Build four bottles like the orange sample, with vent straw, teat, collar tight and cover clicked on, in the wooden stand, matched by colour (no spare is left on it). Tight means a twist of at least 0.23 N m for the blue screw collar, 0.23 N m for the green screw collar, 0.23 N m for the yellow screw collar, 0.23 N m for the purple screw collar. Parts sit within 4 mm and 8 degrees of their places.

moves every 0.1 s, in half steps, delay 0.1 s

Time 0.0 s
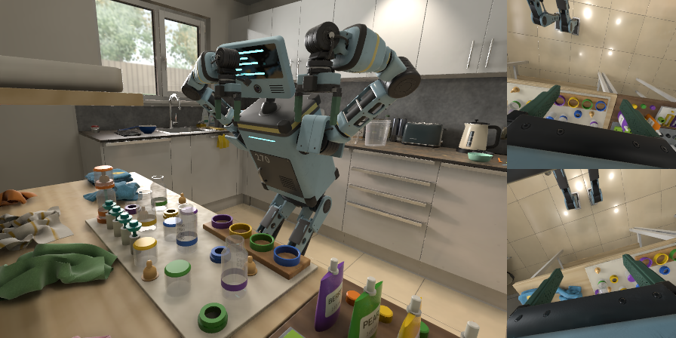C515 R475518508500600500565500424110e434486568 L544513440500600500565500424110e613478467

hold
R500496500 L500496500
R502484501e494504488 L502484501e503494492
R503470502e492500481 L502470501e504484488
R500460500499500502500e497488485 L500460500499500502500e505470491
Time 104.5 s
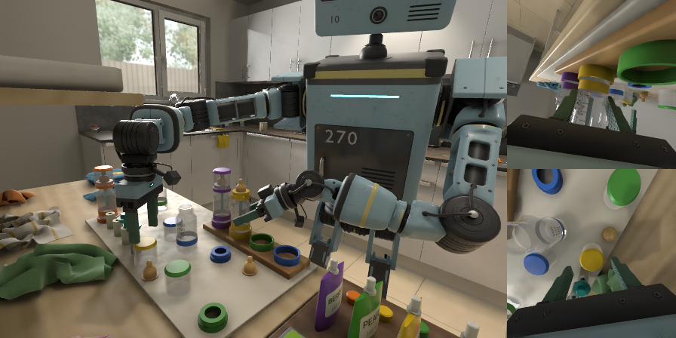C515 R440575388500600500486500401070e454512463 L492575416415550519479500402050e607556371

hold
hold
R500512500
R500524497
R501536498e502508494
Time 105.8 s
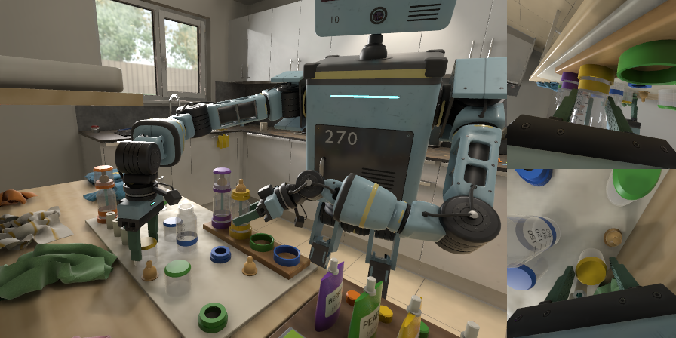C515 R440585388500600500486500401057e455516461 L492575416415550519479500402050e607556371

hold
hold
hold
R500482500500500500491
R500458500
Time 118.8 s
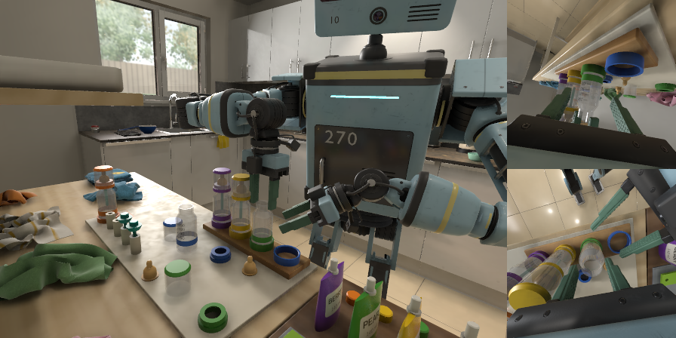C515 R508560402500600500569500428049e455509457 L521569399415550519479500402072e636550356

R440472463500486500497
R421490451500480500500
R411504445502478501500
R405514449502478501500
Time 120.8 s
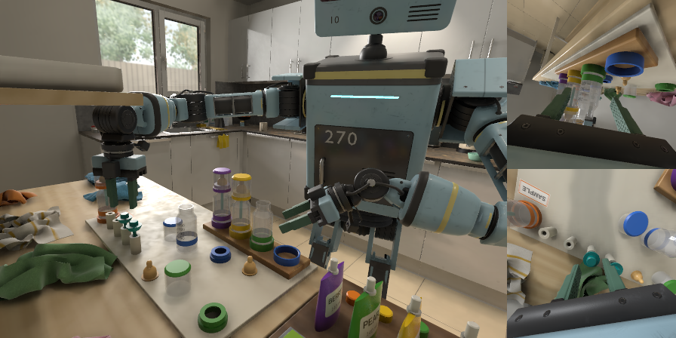C515 R421567407500600501599500489040e450506477 L521569399415550518479500402072e636550356

hold
R500512500
R498526499
R500530500499498502500
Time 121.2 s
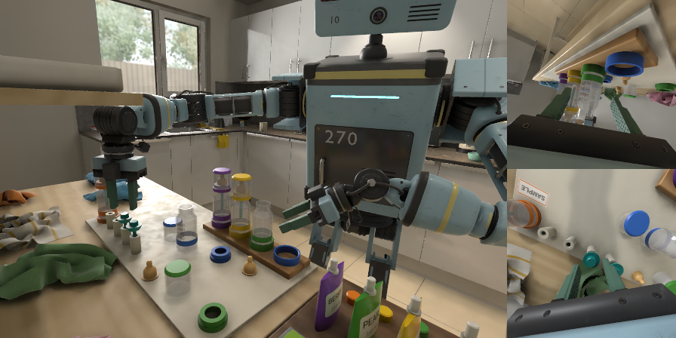C515 R421569407500600501599500489040e450507477 L521568399415550518479500402072e636550356

R500524500497498500474
R500514500
hold
hold
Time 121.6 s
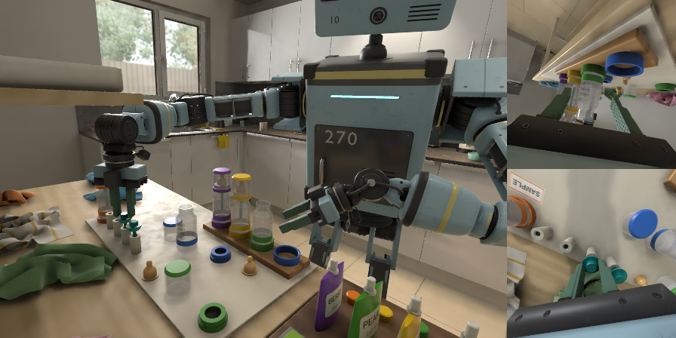C515 R421573407500600499599500490020e450509477 L521569399415550518479500402072e636550356

hold
hold
R500500500500500500495
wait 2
R500482500
R500462500
R500434500
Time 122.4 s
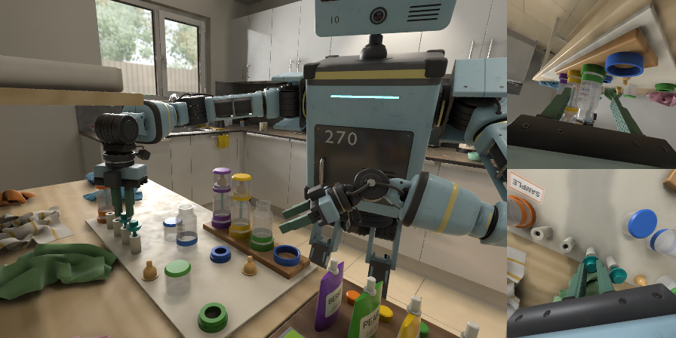C515 R421572407500600499599500490019e450508477 L521569399415550519479500402072e636550356

R507418501e496464505
R530414498502496501500
R555424498502490501500
R578440495501488498500
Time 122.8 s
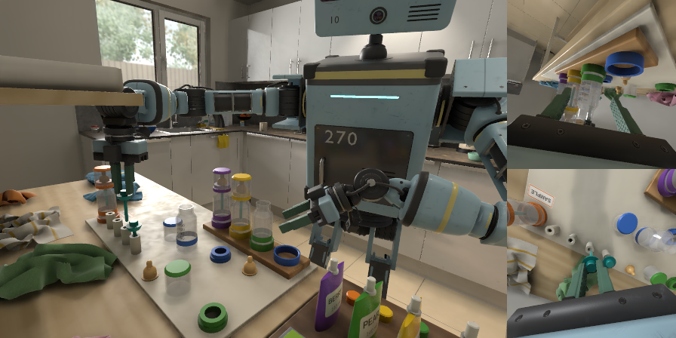C515 R423555407499600499600501491019e449502479 L521568399415550519479500402072e636550356

R592452493501486498500
R597460492501484498500
R599464494500484497500
R602470493500482497500e501486493
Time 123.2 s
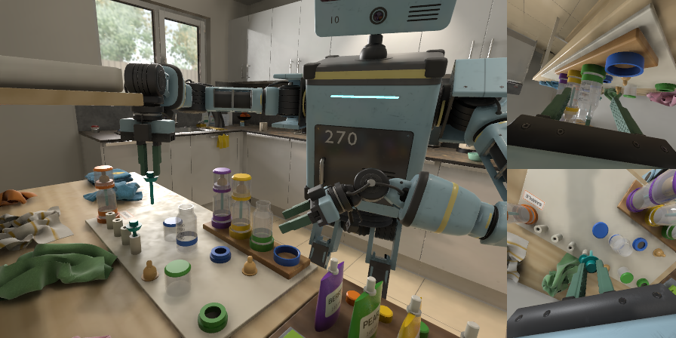C515 R442544406499600500600501501019e449499481 L521569399415550519479500402072e636550356

R605476493500482500500
R606484491500482500500
R606490491501484498500
R606492491501484498500
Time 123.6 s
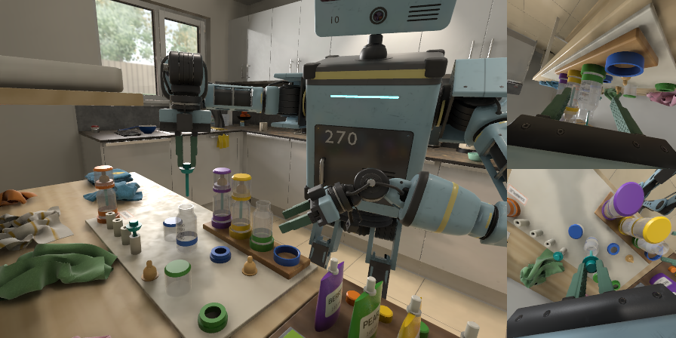C515 R465538405499600499599501515019e450497478 L521568399415550519479500402072e636550356

R605492493501482498500
R606492494500482497500e509488453
R605492493498482499500
R600494492500484500500
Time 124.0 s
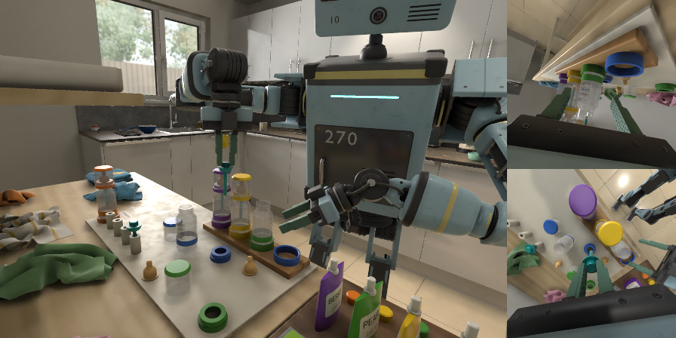C515 R488537403500600500596500527019e451495469 L521569399415550518479500402072e636550356

R589498493501486498500
R562508495501490498500
R532516497500494497500
R513514500
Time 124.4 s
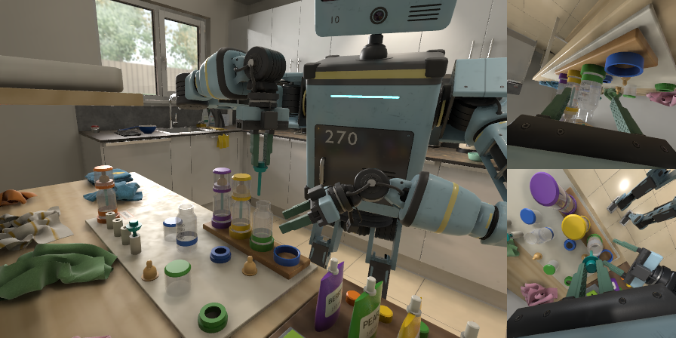C515 R506536402499600500593501537019e455494457 L521569399415550518479500402072e636550356

R503506500500500500500
hold
hold
R497514500
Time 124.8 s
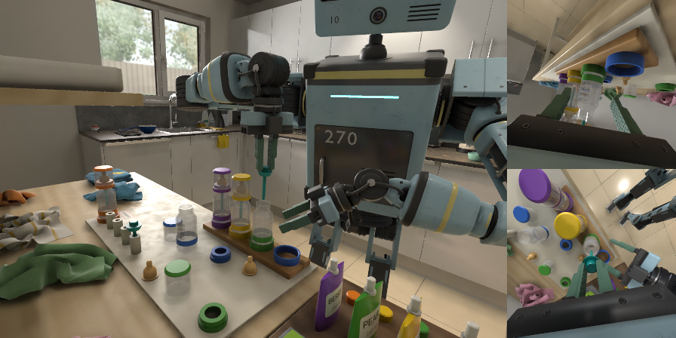C515 R508538402500600500593500538019e455496456 L521569399415550519479500402072e636550356

R497534500
R498556499
R500566497
R500560500
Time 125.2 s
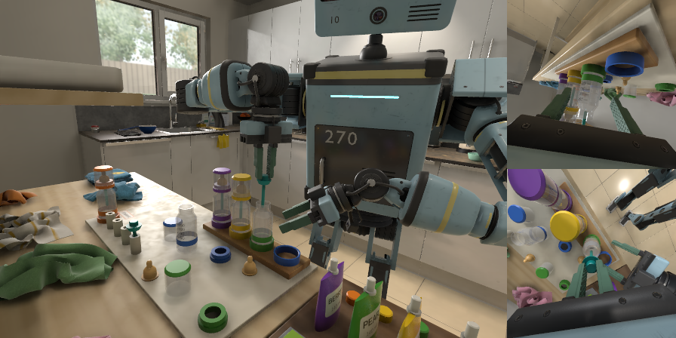C515 R508545402500600500593500538019e455499456 L521569399415550519479500402072e636550356

R500546500
R500532500e499508502
R500522500
R500512500
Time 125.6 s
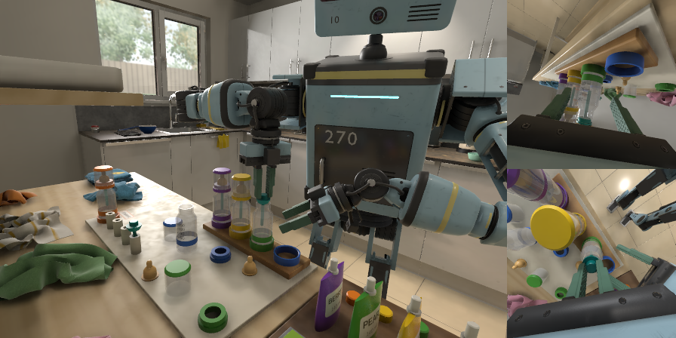C515 R508556402500600500593500538019e455504457 L521569399415550519479500402072e636550356

hold
hold
hold
R500500500500500500514
hold
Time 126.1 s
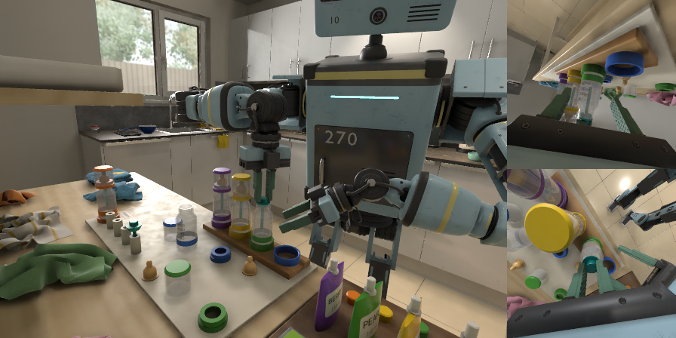C515 R508558402500600500593500538019e455505457 L521568399415550518479500402072e636550356

hold
hold
R498490499500498500500
R495474496
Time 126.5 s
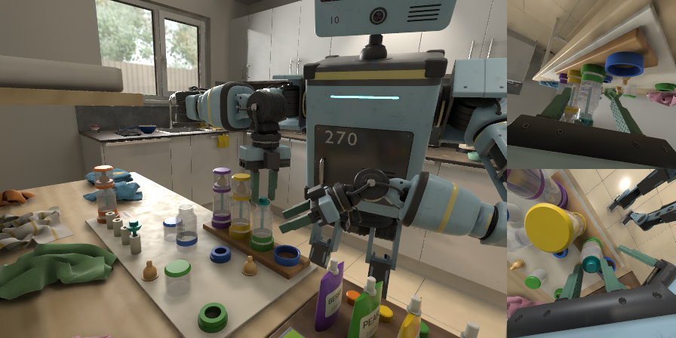C515 R508558402500600500593500538033e455505457 L521569399415550519479500402072e636550356

R476468489500492500500
R444478477500480500500
R422498467500470500500
R411520461499466502500
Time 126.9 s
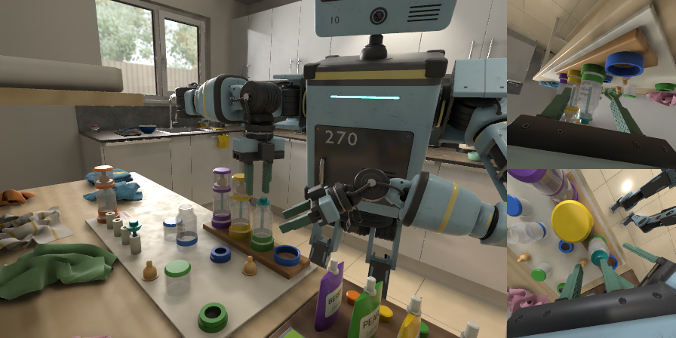C515 R502552399500600500589500545033e454502458 L521568399415550519479500402072e636550356

R410538460500466503500
R411544461500466503500
R411548461499466502500e502512497
R410548460499466502500e505510491
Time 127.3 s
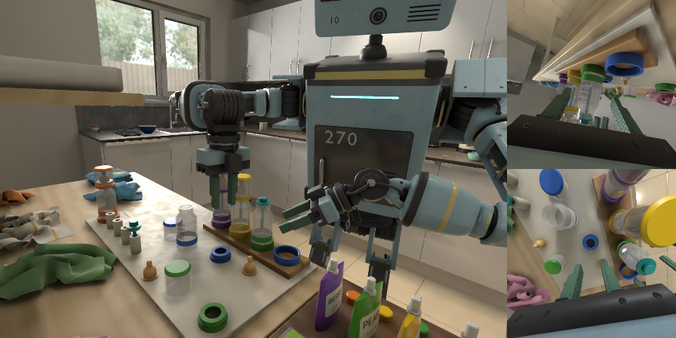C515 R483559390500600500575500566033e453505460 L521569399415550518479500402072e636550356

R411548461499466502500e508514483
R414550461500468500500e511518476
R416548462499468502500e513516470
R422546464499470502500
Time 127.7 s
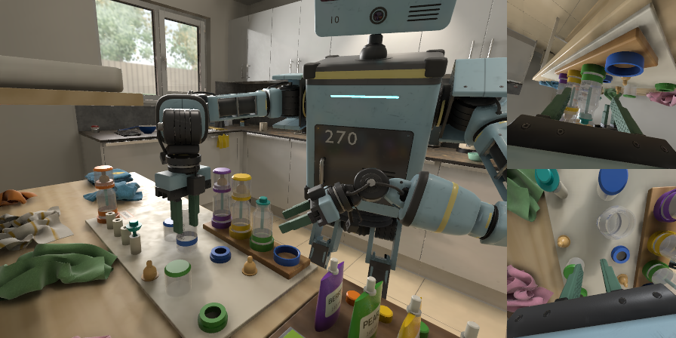C515 R463569381501600500556500583033e455508457 L521568399415550518479500402072e636550356

R433536468499474502500
R452526477499482502500
R473516486499490502500
hold
